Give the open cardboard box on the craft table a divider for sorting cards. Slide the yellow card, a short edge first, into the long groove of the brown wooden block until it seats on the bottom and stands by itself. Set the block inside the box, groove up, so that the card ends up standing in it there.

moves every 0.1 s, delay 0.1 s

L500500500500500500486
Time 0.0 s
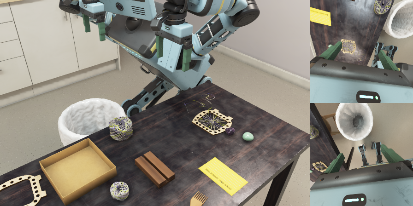C535 R442599512499600500438499578110e406580570 L514597444500600500438500578110e574565488

L501501498500499500500
L503502495499497500500e503505496
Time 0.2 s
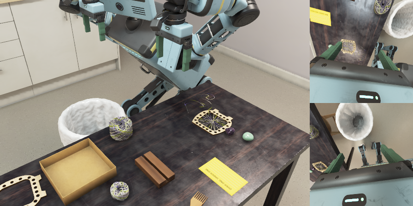C535 R442599512499600500438499578110e406580570 L514597444500600500438500578102e574565488

L507505489498492500500e506510491
L511508482497488501500e508510492
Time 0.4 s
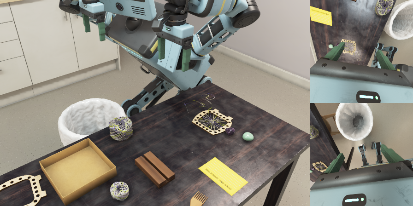C535 R442599512499600500438499578110e406580570 L515597443500600499435501576096e574566487

L514511477496485501500e508508496
L515513475495483500500
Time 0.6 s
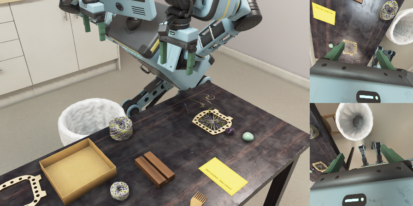C535 R442599512499600500438499578110e406580570 L517599440499600497430502571096e576568485

L515515474495482500500
L515517474495481501500
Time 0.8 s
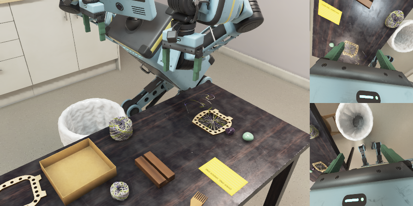C535 R442599512499600500438499578110e406580570 L521602433500600493419504559096e578570485

L515518475494481501500
L515519476494482500500
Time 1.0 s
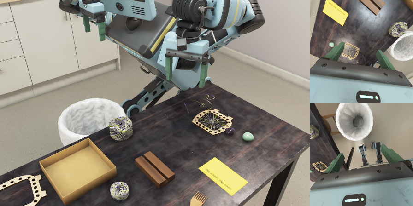C535 R442599512499600500438499578110e406580570 L524606427500599489411505546096e579571484

L514519477495482500500e505507496
L514521476495482501500e507513491
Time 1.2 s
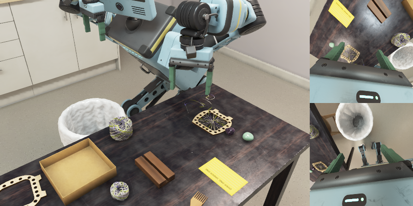C535 R442599512499600500438499578110e406580570 L527610422502599485406507534096e580572484

L514522477495482501500e506511492
L514522478495482500500e502506495
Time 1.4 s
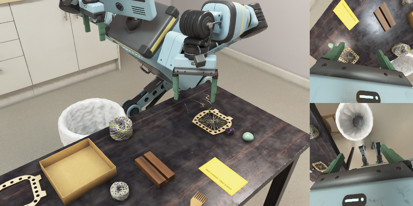C535 R442599512499600500438499578110e406580570 L530615417503598482402507520096e581574482

L513521479495482500500
L513522479495482500500
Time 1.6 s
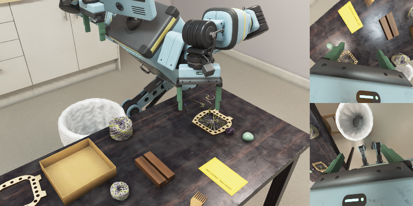C535 R442599512499600500438499578110e406580570 L533620413506598479400508506096e582576481

L513523479495482501500
L513524479494481501500
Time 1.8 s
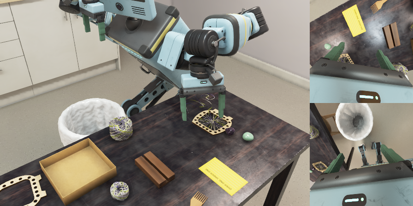C535 R442599512499600500438499578110e406580570 L536625408509597477401508492096e582577480

L513524480494481500500
L513524481495482500500
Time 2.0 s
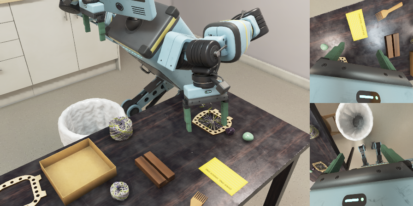C535 R442599512499600500438499578110e406580570 L539629405511596475402506481096e581577479

L513524481495482501500
L512525481495482501500
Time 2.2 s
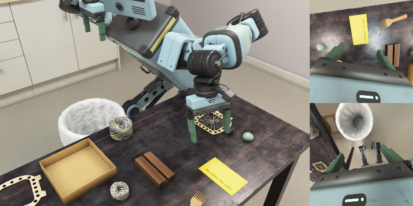C535 R442599512499600500438499578110e406580570 L542635400515595473407505465096e580578477

L511524482495483500500
L510522484495484500500
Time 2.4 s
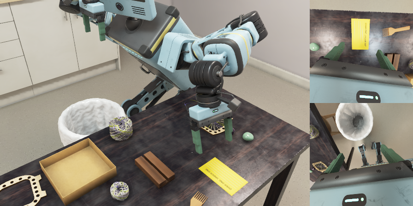C535 R442599512499600500438499578110e406580570 L545641396519594472412503452096e579579475

L508518488496487500500
L506512493498492500500
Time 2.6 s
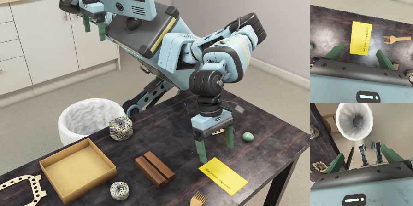C535 R442599512499600500438499578110e406580570 L547645392522593471418501442096e578580472

L503506496499496500500
hold
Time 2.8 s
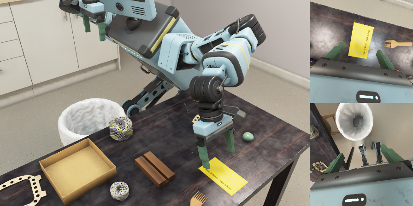C535 R442599512499600500438499578110e406580570 L548648391523593471421501438096e577581471

hold
L500500500500500500491
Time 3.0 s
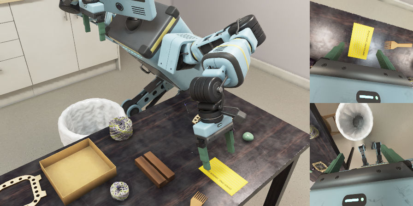C535 R442599512499600500438499578110e406580570 L548648391524593471422500438096e577581470

L501503499
L503507497
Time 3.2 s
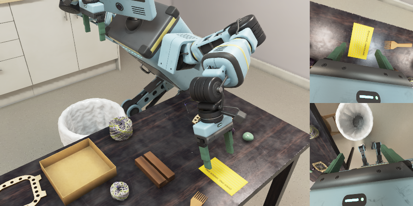C535 R442599512499600500438499578110e406580570 L548648391524593471422500438087e577581470

L505513495
L506518494499501501500
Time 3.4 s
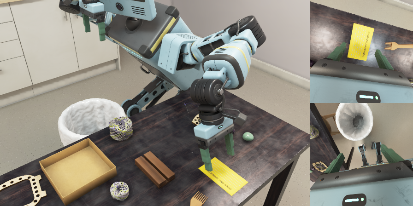C535 R442599512499600500438499578110e406580570 L549650390524593471422500438087e577582470

L506520494
L505518496
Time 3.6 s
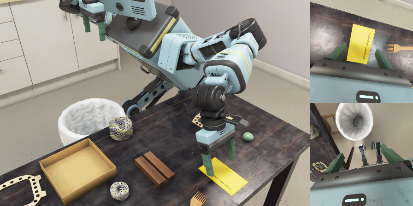C535 R442599512499600500438499578110e406580570 L550653389523593470422500438087e578584469

L503515498
L501511499
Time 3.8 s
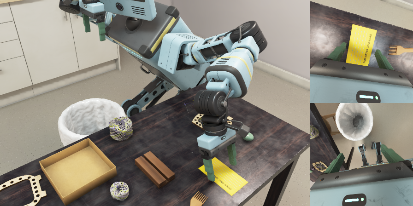C535 R442599512499600500438499578110e406580570 L552658388523593470421499438087e578585468

L500507500
L500503500e497498499
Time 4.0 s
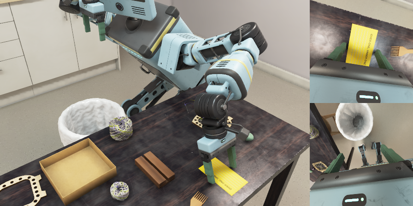C535 R442599512499600500438499578110e406580570 L552660388523593470421499438087e578586467

L500501500
hold
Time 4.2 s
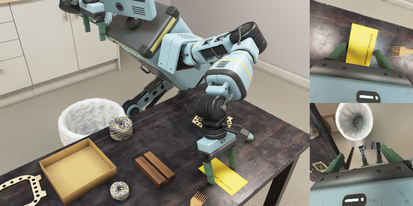C535 R442599512499600500438499578110e406580570 L552660388523593470421499438087e578586467

hold
L500501500500500500488
hold
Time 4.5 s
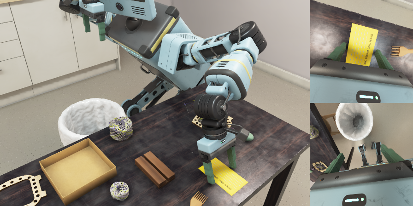C535 R442599512499600500438499578110e406580570 L552660388523593470421499438087e578586467

hold
hold
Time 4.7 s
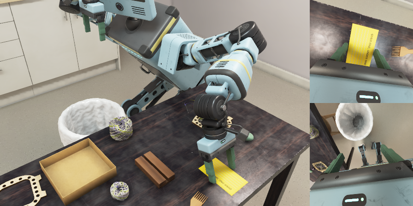C535 R442599512499600500438499578110e406580570 L552660388523593470421500438076e577586467

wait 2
L499498500500498502500
L498494500500497504500
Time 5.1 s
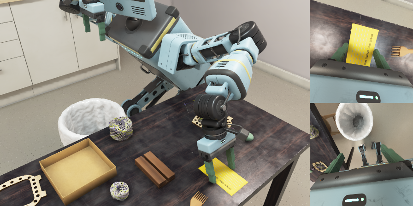C535 R442599512499600500438499578110e406580570 L552660388523593470421500438076e577586467

L497487500501494508500
L496481501501491511500
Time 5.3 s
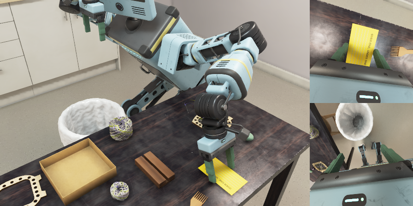C535 R442599512499600500438499578110e406580570 L551659388521593471423498437076e578586468

L495479501501490514500
L493480501502489515500
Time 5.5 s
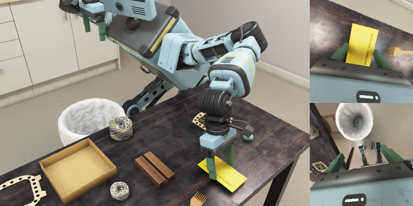C535 R442599512499600500438499578110e406580570 L550655388515595473428492431076e579586469

L492481501502488515500
L491482501502488515500
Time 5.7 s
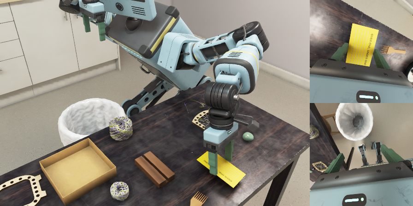C535 R442599512499600500438499578110e406580570 L549651388507596475435485426076e581586470

L489482501502489515500
L488482501502489515500
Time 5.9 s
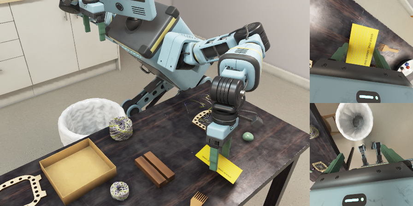C535 R442599512499600500438499578110e406580570 L548648388500597476442481421076e583587471

L487483500502489515500
L486484500502489515500
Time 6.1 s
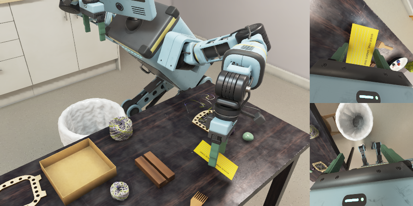C535 R442599512499600500438499578110e406580570 L545644388491597477451476416076e584588471

L485484500502488515500
L484485500502488515500
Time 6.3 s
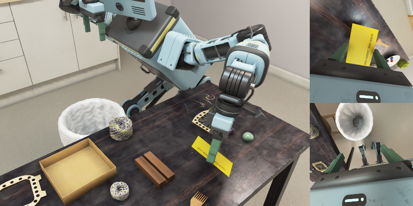C535 R442599512499600500438499578110e406580570 L542640388482596477461472412076e585589472

L482486501502489515500
L481488501502489515500
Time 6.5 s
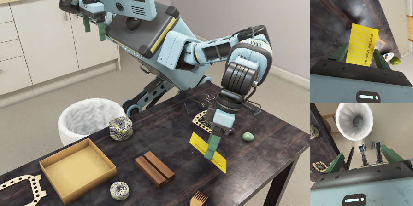C535 R442599512499600500438499578110e406580570 L538636388471593476476469408076e586590472

L481489500502488515500
L480490500502488515500
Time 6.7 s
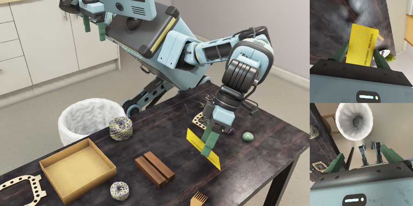C535 R442599512499600500438499578110e406580570 L534633389463589475487468406076e587590473

L480491500502489515500
L479493500502489515500
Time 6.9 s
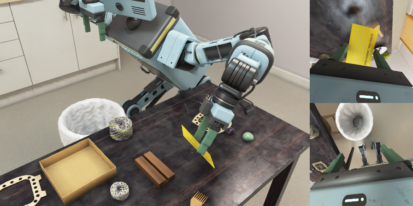C535 R442599512499600500438499578110e406580570 L530631389456585472500469405076e588591473

L479494499502488515500
L479495499501488515500
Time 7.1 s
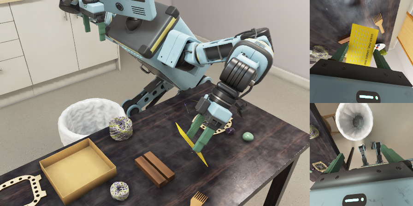C535 R442599512499600500438499578110e406580570 L525629388449580469511471405076e589592474

L479497499501488515500
L479499499502489515500
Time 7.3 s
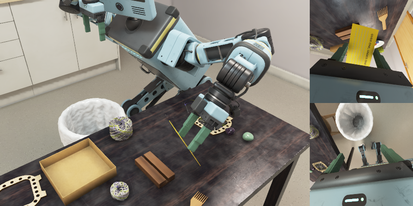C535 R442599512499600500438499578110e406580570 L520628388443574465523474406076e590592475

L480501499502489515500
L480502499502488515500
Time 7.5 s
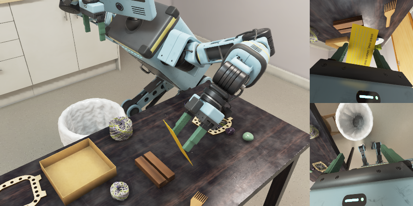C535 R442599512499600500438499578110e406580570 L516628388438568461534478408076e591593475

L481504499502488515500
L482506499502489515500
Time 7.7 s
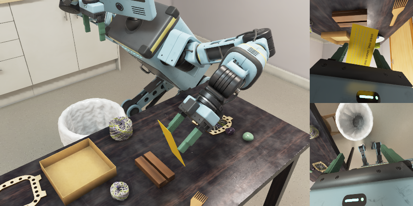C535 R442599512499600500438499578110e406580570 L511628388435562456544484412076e591593476

L484507499501489514500
L487507499501490512500
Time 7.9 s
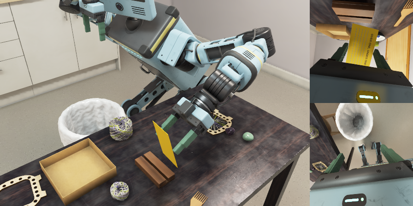C535 R442599512499600500438499578110e406580570 L508629388433556452551489415076e591593476

L491505500501493509500
L494504499501496506500
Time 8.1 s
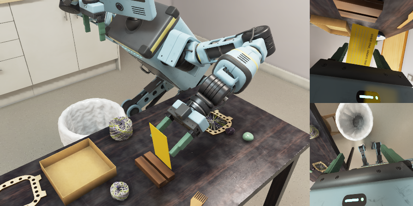C535 R442599512499600500438499578110e406580570 L505631387431550447559495419076e590591476

hold
hold
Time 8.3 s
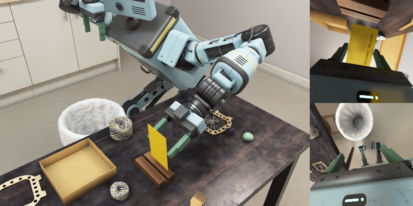C535 R442599512499600500438499578110e406580570 L503632387431546444563500422076e590591476

hold
L499502501
